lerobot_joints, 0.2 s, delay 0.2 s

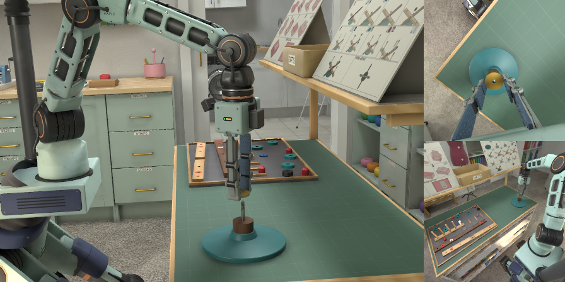R joints 57 33 29 84 -16 68 6, 461 -329 875, 0 2 -100, 54 84 1, 41. Torso joints 201. Base. Camera 336 -1324 1204, 7 97 -22, 100 -8 -4
{"j1.pos": 57.2, "j2.pos": 33.1, "j3.pos": 28.9, "j4.pos": 84.0, "j5.pos": -15.9, "j6.pos": 67.7, "j7.pos": 6.3, "grip.pos": 30, "t1.pos": 200.7, "forward.pos": 0.0, "left.pos": 0.0, "turn_left.pos": 0.0}

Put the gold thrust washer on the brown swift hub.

{"j1.pos": 57.1, "j2.pos": 33.9, "j3.pos": 28.4, "j4.pos": 83.4, "j5.pos": -16.6, "j6.pos": 66.9, "j7.pos": 5.8, "grip.pos": 22, "t1.pos": 200.7, "forward.pos": 0.0, "left.pos": -0.1, "turn_left.pos": 0.0}
